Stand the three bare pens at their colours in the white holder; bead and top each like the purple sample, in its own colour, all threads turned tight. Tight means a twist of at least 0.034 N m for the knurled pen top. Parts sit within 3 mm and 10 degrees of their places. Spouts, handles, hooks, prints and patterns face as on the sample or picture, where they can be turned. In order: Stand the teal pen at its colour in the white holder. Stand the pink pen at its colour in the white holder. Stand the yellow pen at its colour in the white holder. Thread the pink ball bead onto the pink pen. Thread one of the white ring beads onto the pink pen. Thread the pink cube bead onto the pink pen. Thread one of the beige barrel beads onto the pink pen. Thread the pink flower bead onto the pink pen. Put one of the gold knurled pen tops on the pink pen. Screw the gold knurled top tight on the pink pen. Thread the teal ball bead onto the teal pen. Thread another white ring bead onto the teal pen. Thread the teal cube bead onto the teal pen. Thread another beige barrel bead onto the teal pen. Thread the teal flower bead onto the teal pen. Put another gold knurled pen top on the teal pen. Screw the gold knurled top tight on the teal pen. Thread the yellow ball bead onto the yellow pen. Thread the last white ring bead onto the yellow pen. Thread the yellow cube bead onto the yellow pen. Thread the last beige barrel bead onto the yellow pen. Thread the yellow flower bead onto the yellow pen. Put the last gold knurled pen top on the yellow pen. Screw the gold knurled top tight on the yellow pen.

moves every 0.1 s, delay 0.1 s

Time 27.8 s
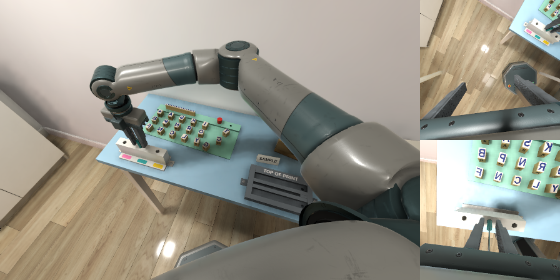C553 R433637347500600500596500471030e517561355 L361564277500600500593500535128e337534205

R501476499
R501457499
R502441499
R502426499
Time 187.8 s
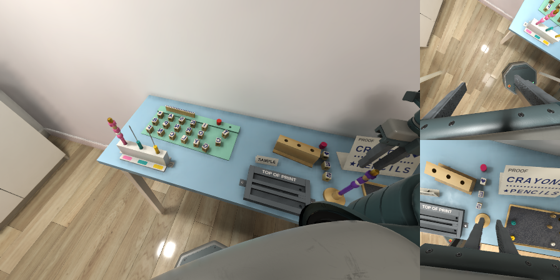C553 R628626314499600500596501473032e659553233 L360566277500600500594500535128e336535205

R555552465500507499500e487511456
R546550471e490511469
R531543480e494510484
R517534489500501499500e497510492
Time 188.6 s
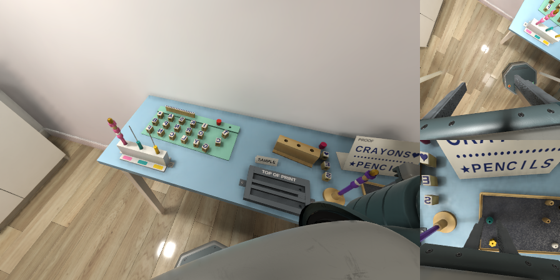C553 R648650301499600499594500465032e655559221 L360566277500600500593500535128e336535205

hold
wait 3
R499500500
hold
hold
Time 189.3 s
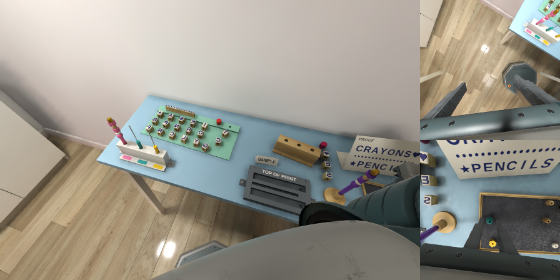C553 R648650301500600499594500465032e655558221 L360566277500600500593500535128e336535205

hold
R500499499
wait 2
R500505498
R499510496
R499515496
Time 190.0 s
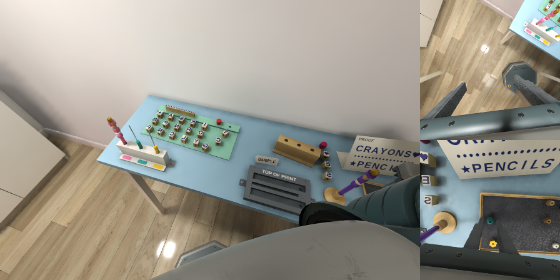C553 R648651301500600499594500465032e655558221 L360566277500600500593500535128e336535205

R500517497
R500515498
R500511499e500506501
R500506500e499507498
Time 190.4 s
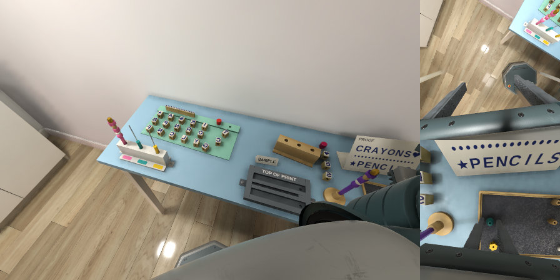C553 R647656301500600499594500465032e655560222 L360566277500600500594500535128e336535205

Re499505498
hold
hold
hold
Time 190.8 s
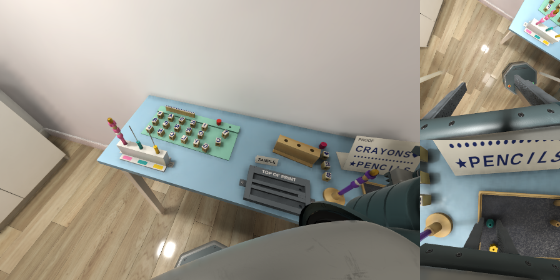C553 R647658301500600500594500465032e655562221 L360566277500600500593500535128e336535205

R500499499500500500486
hold
hold
R500500499500500500496
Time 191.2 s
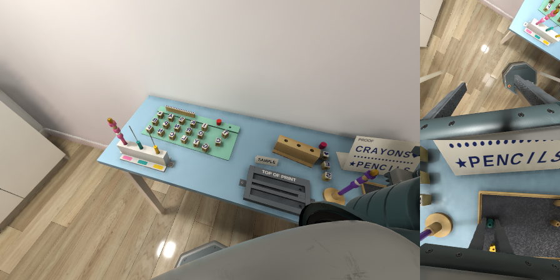C553 R647658301500600499594500465020e655562221 L360566277500600500593500535128e336535205

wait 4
R500489499
R499477500
R491460505e501486498
R480449512e503486503
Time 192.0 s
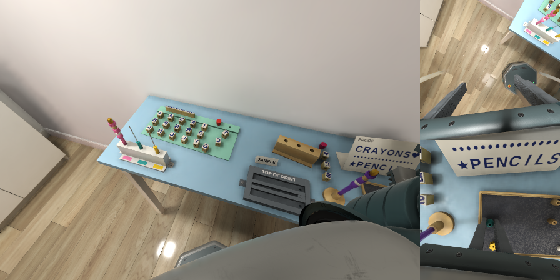C553 R647652301500600500594500465020e655559221 L360566277500600500593500535128e336535205

R465443521e507487518
R453442528500499500500e511486531
R444444534e513490547
R439446536500498500500e514493556
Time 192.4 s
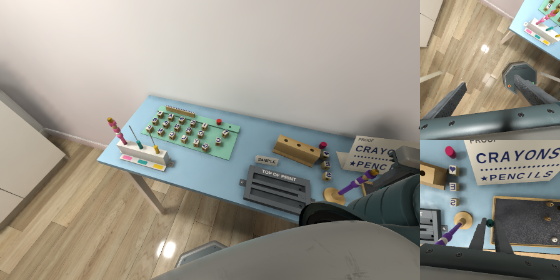C553 R634633309500600500594500466020e658554229 L360566277500600500593500535128e336535205

R438447536e512494567
R438449535500498501500e509494575
R437449535e506494581
R434450535500498501500e501495590
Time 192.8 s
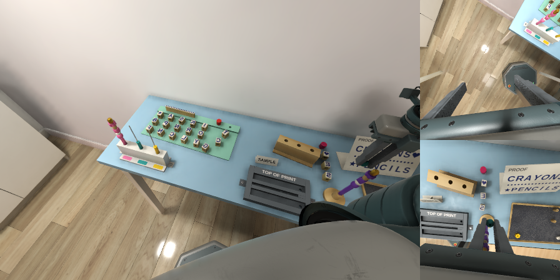C553 R613616321501600500595500467020e661552251 L360566277500600500593500535128e336535205

R431454535
R428459535500498500500
R425466534
R422472533500498501500
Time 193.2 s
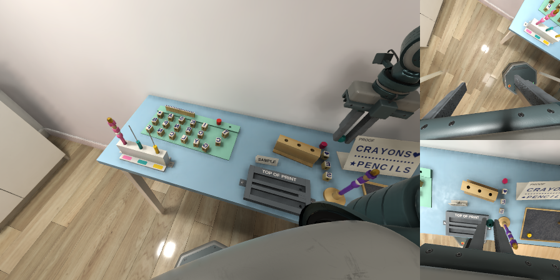C553 R590602333501600500595499469020e658550284 L360566277500600500593500535128e336535205

R419480532
R417486529500498501500e450489598
R415492521e441487593
R413496513
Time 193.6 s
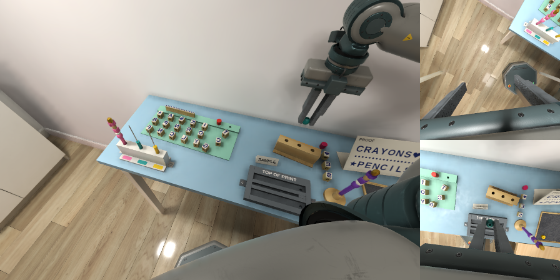C553 R564597342501600499596499471020e642546317 L360566277500600500593500535128e336535204

R412498507501498501500
R411499504
R411499503500498501500e418491566
R411499503e415490558
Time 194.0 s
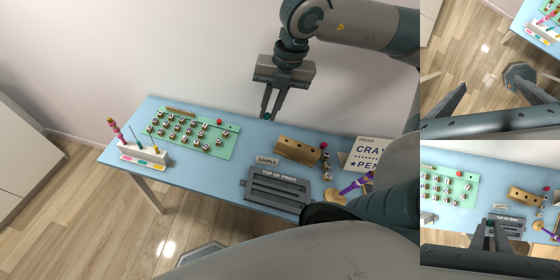C553 R535596345501600500596499473020e618543342 L360566277500600500593500535128e336535204

R412499503500498501500
R412499503
R412499503501498501500
R412500503
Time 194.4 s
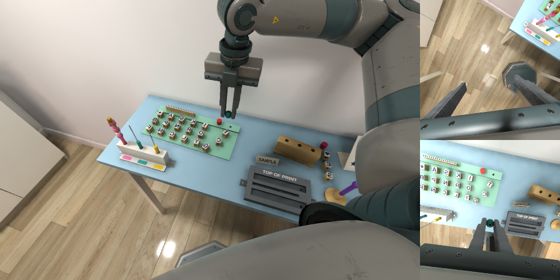C553 R509596345501600499597499474020e596540354 L360566277500600500593500535128e337535204

R412500504501498501500e411496520
R412499504e412495513
R412499505e414497507
R413499504501499501500e415498501
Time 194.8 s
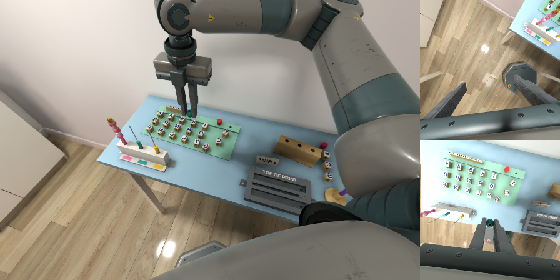C553 R476596347501600500597499476020e559539362 L360566277500600500593500535128e337535204

R413499504501498501500e415499495
R414499504e418499490
R420501501501498502500e424500486
R429503497
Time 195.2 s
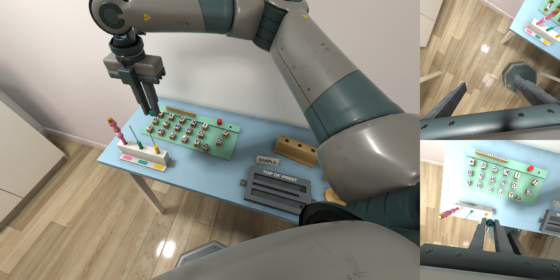C553 R448597347501600499597499478020e531538359 L361566277500600500593500535128e337535204

R447507496
R465508497501499501500
R483507499
hold
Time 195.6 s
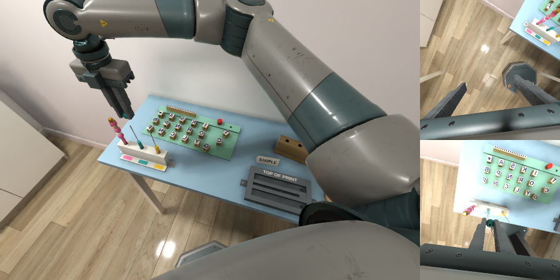C553 R433599346501600500598499479020e517539355 L361566277500600500593500536128e337535204

hold
R501499500
hold
hold
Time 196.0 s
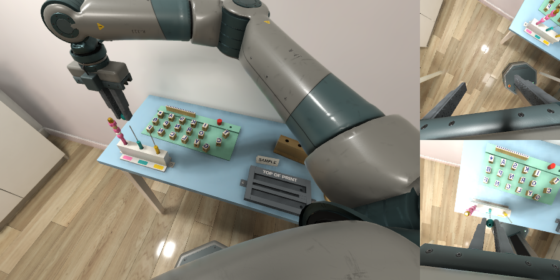C553 R432600346500600500598500479020e516539355 L361566277500600500594500535128e337535204

R502508499
R502516499
R503521499
R502519500
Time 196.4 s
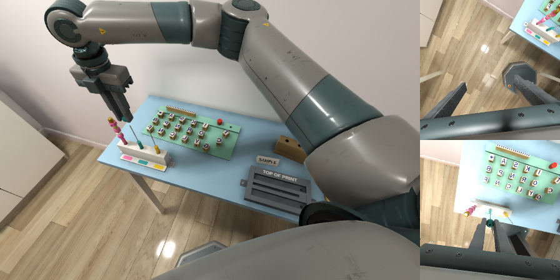C553 R432604346500600500598500479020e517542355 L361566277500600500593500535128e337535204

R502515500
R501511499
R501506499
hold
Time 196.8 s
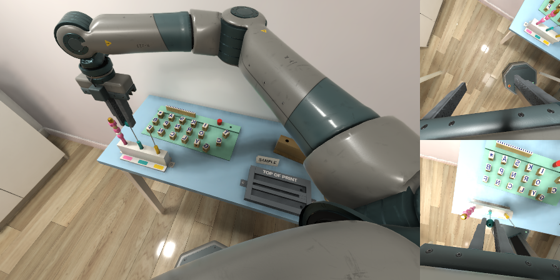C553 R432608346500600500598500479020e517545356 L361566277500600500593500535128e337535204

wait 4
R503499499
hold
hold
hold
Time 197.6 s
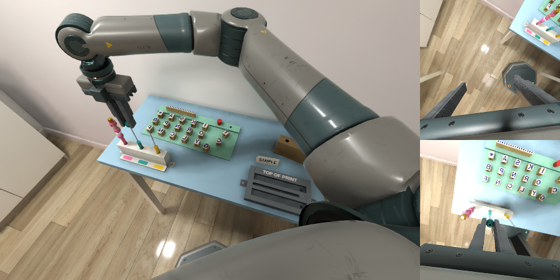C553 R432608346500600500598500479020e517545356 L361566277500600500593500535128e337535204

R502499500
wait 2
R502506499
R502515499
R502523499
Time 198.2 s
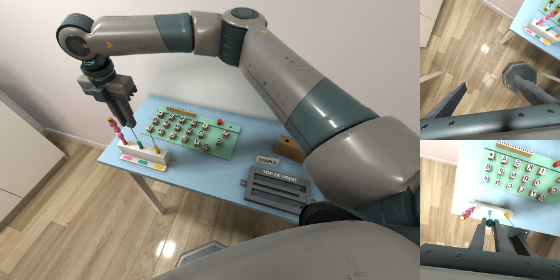C553 R432609346500600500598500479020e517546356 L361566277500600500593500535128e337535204

R501528499
R501530499
R501530499
R501530499
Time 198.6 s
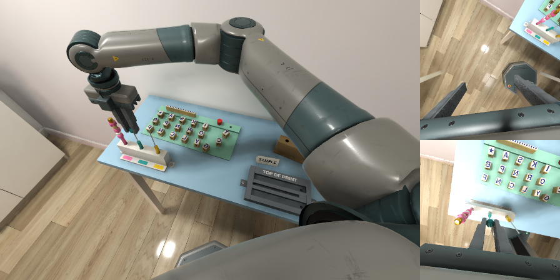C553 R432617346500600500598500479020e517550356 L361566277500600500593500535128e337535204

R502529499
R502525499
R501519499
R501510500
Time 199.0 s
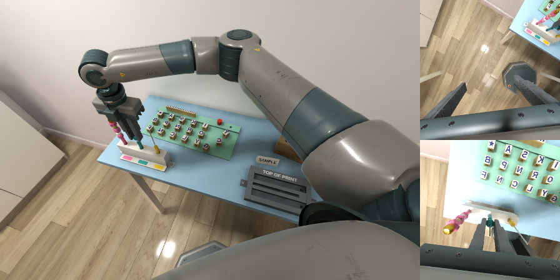C553 R432628346500600500598500479020e517557356 L361566277500600500593500535128e337535204

hold
hold
hold
R502499499500500500511
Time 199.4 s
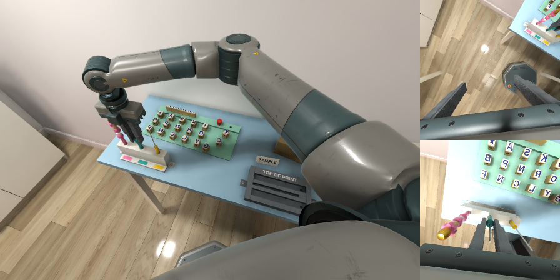C553 R432630346500600500598500479020e517558356 L361566277500600500593500535128e337535204

hold
hold
hold
R501497499
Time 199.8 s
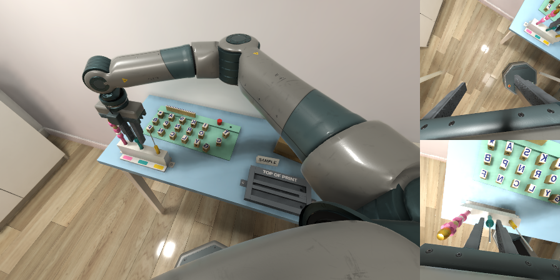C553 R432630346500600500598500479031e517558356 L361566277500600500593500535128e337535204

R501489499
R501476500
R502457500
R504440500
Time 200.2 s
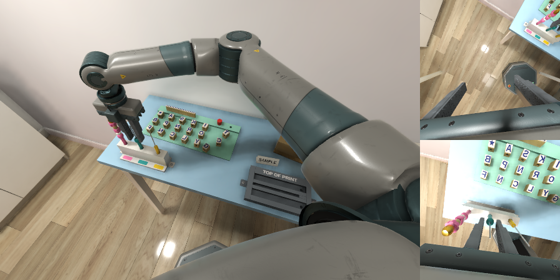C553 R432624346500600500598500479031e517554356 L361566277500600500593500535128e337535204

R514430501
R529430502500501500500
R551447504500502500500
R571468504499503500500
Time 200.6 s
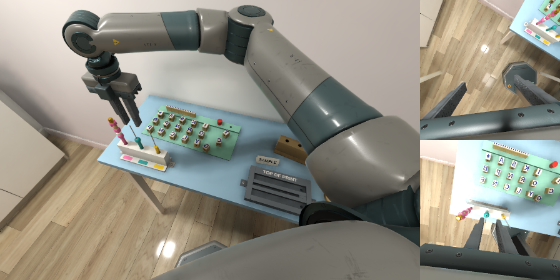C553 R440603347500600501598500478031e525541358 L361566277500600500593500535128e337535204

R585486500499505500500
R591495494499506500500
R592499489499507499500
R592500486500507499500e584502500
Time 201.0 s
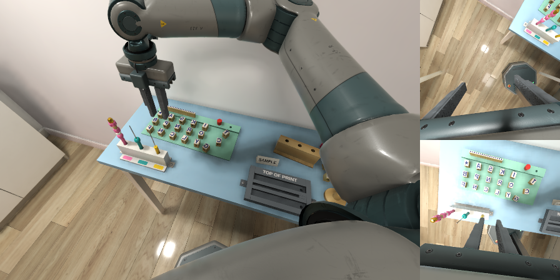C553 R467599347499600500596501472031e551540362 L361566277500600500594500535128e337535203

R591500486500508499500e584501494
R591500486499508499500e587501488
R592501486499508499500e589504482
R593501487499508499500e591503474
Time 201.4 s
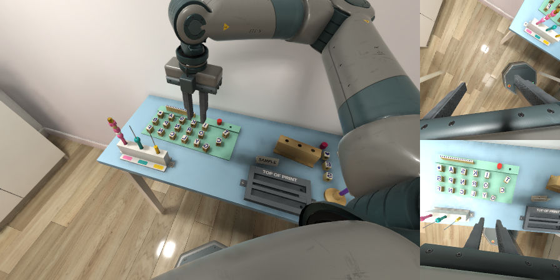C553 R496599343499600501593501464031e580541359 L360566277500600500593500535128e337535204

R593501486499508499500
R592501486499509499500
R592500486499509499500
R591500486499508499500
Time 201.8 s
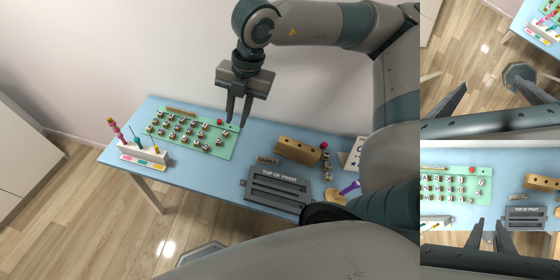C553 R526599339499600501589501455031e610542347 L360566277500600500594500535128e336535204

R592500486499508499500
R592501486499508499497
R592501486500508499500
R591500486500508499500
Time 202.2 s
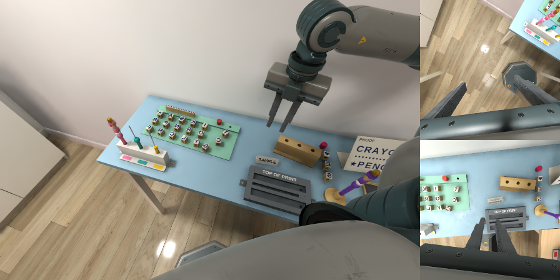C553 R555599335499600500585501447028e638546322 L360566277500600500594500535128e336535204

R591500487500508499500
R591499487500508499500
R591500487500509499500e537510402
R590500486500509499500e527512406 Le500500502
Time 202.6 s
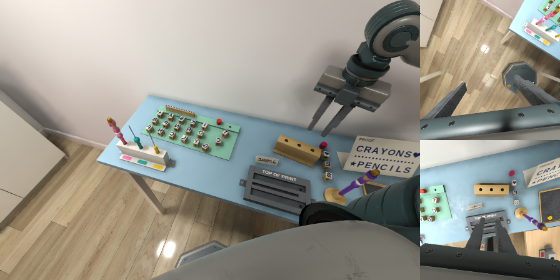C553 R585599332499600500580501440028e656549289 L360566277500600500594500535128e336535204

R590500486500508499500e518510411
R590501485500508499500e511495414 Le500498501
R589501480500508499500e504484417
R587501473500508499500e499475417
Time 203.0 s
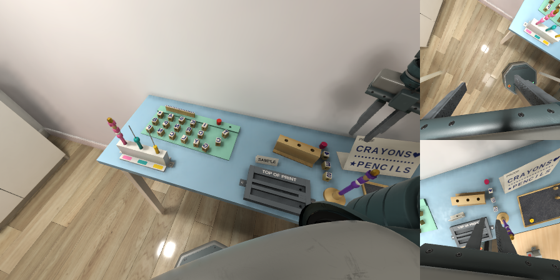C553 R613600328499600500574501433028e661550259 L360566277500600500594500535128e336535204

R582504464500508499500e494479419
R578508456500508498500
R574516450500508498500
R571522447500508499500e483503432
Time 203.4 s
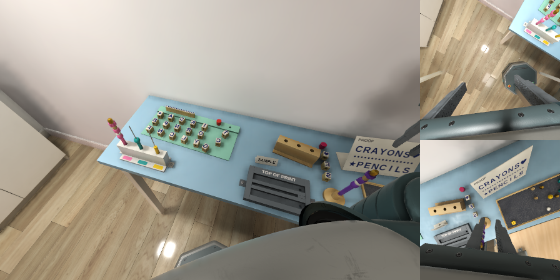C553 R640603315499600500567500426028e659545233 L360567277500600500593500535128e336535205

R568529447500508499500e482510439
R565535447500508499500e481513445
R562541448500508499500e482516453
R559546448500508499500e482518460 Le500501500
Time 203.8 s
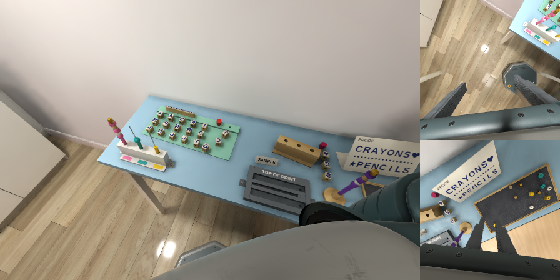C553 R661613299499600500560501420028e653548214 L360566277500600500594500535128e336535205

R557549449500508499500e484520466 Le500500501
R556551449500508499500e485522472
R555551449500507499500e487523478
R554552450500506499500e489523483
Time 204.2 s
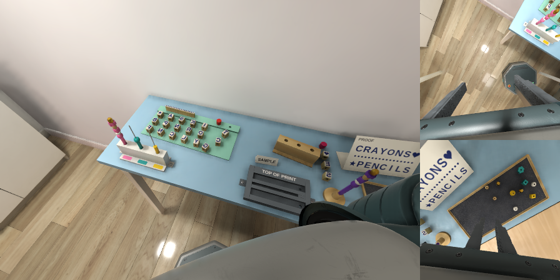C553 R680629282499600500553501415028e648555204 L360566277500600500593500535128e336535205

R548552455
R541550463500503499500e498509498
R528542475e502497503
R516533487e505489507
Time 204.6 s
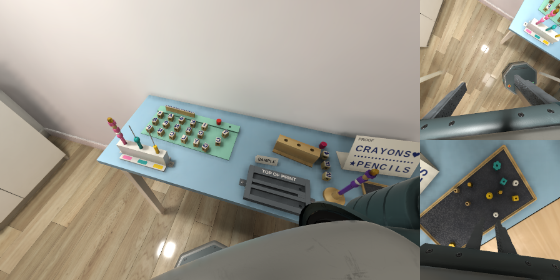C553 R694646269499600500550501413028e646560202 L360566278500600500593500535128e336535205

R506520495e505491507
Re503493504
R501503499
hold
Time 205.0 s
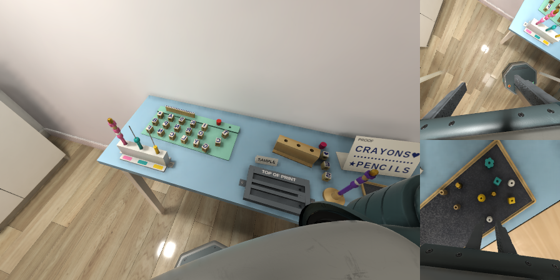C553 R696651268499600500550500413028e647557204 L360566277500600500593500535128e336535205

hold
R500499500
hold
R499499500
R498499500
R498500500
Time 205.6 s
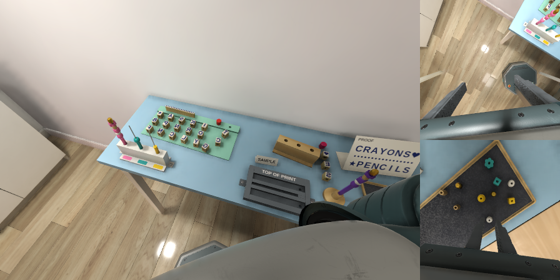C553 R696651268500600500550500413028e647557204 L360566277500600500593500535128e336535205

hold
hold
hold
R500505500
R499511501e503498505
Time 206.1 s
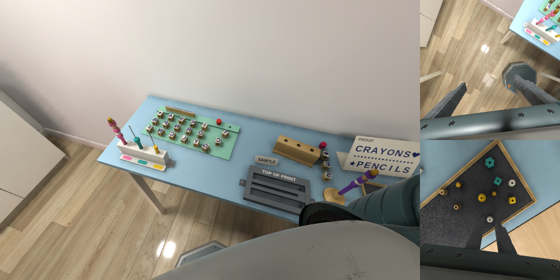C553 R695652268500600500549500413028e647557204 L360566277500600500593500535128e336535205

R499516501e505493508
R500517500e507489511
R500515499e506487510
R500511499e504490507
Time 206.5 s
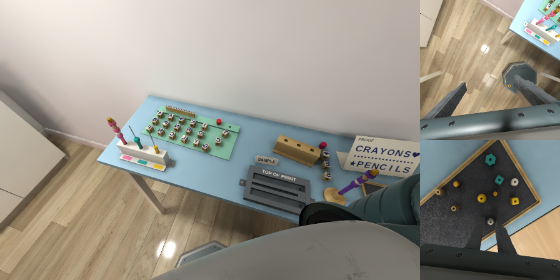C553 R695657268500600500549500413028e649554207 L360566277500600500594500535128e336535205

hold
hold
hold
hold
hold
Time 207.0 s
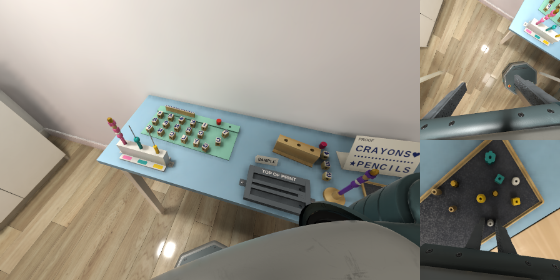C553 R695659268500600500550500413028e650553208 L360566277500600500593500535128e336535205

hold
R500500499
hold
hold
R500500499500500500486
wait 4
R500500500500500500495
hold
hold
R501490500e502485503 Le500500500
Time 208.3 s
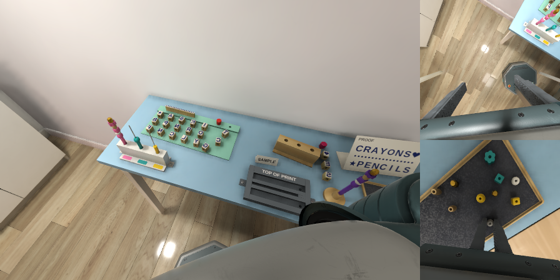C553 R695659268500600500550500413017e650553208 L360566277500600500593500535128e336535205

R499478501e501471503
R492461506
R481449514500499500500
R467443524500498500500
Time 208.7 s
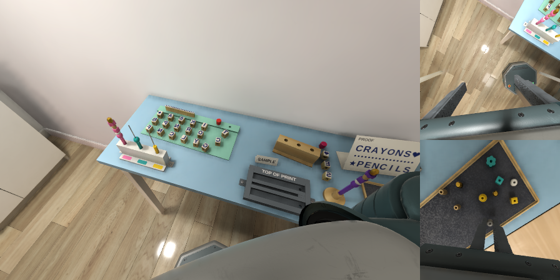C553 R693648270500600500550500413017e649542208 L360566277500600500593500535128e336535205

R456442533500497500500
R448445539500496501500e497462507
R444447542500494501500e498468509
R443448543500493501500e499472511
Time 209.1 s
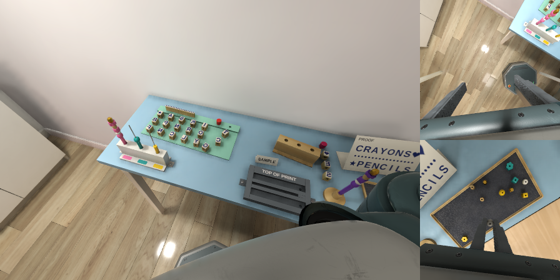C553 R678630281501600500553499415017e648529210 L360566278500600500593500535128e336535205

R442449543500493501500e501474516
R441450543500493501500e503480518
R439452543500492501500e506487522
R438456544500492501500e509491528
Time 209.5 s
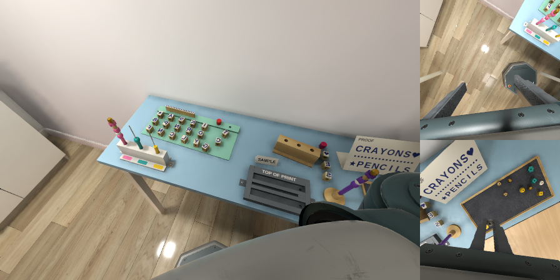C553 R659614296501600500560499420017e649521215 L360566277500600500593500535128e336535205

R435460544500492501500
R433466545500493501500
R430473545500493501500
R427480545501492501500
